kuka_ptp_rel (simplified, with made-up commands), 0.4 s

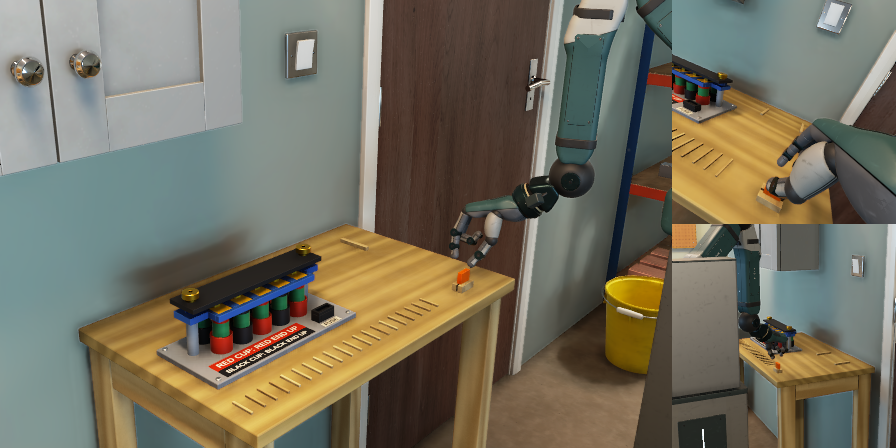R joints 67 37 143 -51 30, 261 -394 68, 39 -15 -91, -1 -99 16, 10, tips 15 29 124, 16 65 126, 6 44 74. Torso joints 657. Base. Camera 1413 302 628, -70 -62 -35, -66 75 2

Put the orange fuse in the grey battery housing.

PTP_REL {A1 0.11, A2 -0.04, A3 0.07, A4 -0.05, A5 -0.03}
GRIP(9.5)
SET_base({forward -17.0, left 0.0, turn_left -0.04})
